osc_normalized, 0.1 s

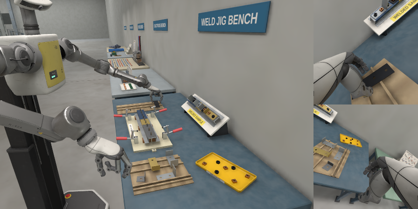R 489 -500 187, 0 0 -100, 100 -9 0, 58, tips 13 14 134, 25 88 136, 6 88 136, -11 44 71. L 666 607 42, 3 0 -100, -100 -9 -3, 52, tips 13 -17 134, 25 -85 136, 7 -85 136, -11 -43 72. Base. Camera 633 -1065 649, 2 93 -36, 100 -3 -3

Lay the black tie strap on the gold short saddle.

[0.000, 0.000, 0.000, 0.000, 0.000, 0.000, -0.12, 0.000, 0.000, 0.000, 0.000, 0.000, 0.000, 0.000, 0.000, 0.000, 0.000, 0.000, 0.000, -0.001, 0.001, -0.044, 0.000, 0.000, 0.000, 0.01, 0.000, 0.000, 0.000, 0.000, 0.000, 0.000, 0.000, 0.000, 0.000, 0.000, 0.000, 0.000, 0.000, 0.000, 0.000]
